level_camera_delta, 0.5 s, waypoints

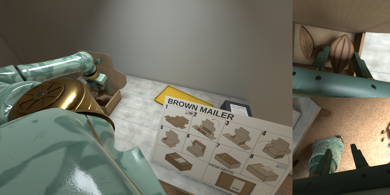R 387 376 -167, 1 100 0, 54 0 -84, 45. L -245 435 512, 10 96 28, 92 1 -38, 54. Base. Head 57 45. Camera 558, 0 70 71, 100 0 0

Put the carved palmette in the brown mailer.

R500500500 L502547506500500500486
